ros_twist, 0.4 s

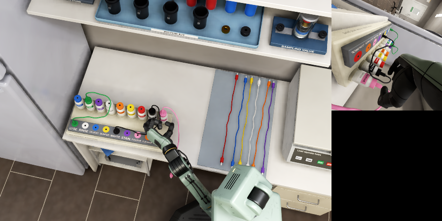R 495 299 913, 96 -13 -24, 15 99 4, 26, tips 22 25 130, 22 87 131, 8 53 90, -13 48 80. Base. Camera -177 210 2530, 41 4 -91, 6 -100 -2

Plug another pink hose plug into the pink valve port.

twist: {linear: {x: -0.192, y: 0.027, z: 0.025}, angular: {x: 0.00, y: 0.00, z: 0.00}}
gripper: {position: 0.038}
thumb: {thumb_x: -0.006, thumb_y: -0.009, thumb_z: 0.019}
index: {index_x: -0.004, index_y: 0.013, index_z: 0.019}
middle: {middle_x: 0.000, middle_y: 0.000, middle_z: 0.000}
ring: {ring_x: 0.000, ring_y: 0.000, ring_z: 0.000}
cmd_vel: {linear: {x: 0.000, y: 0.000}, angular: {z: 0.000}}
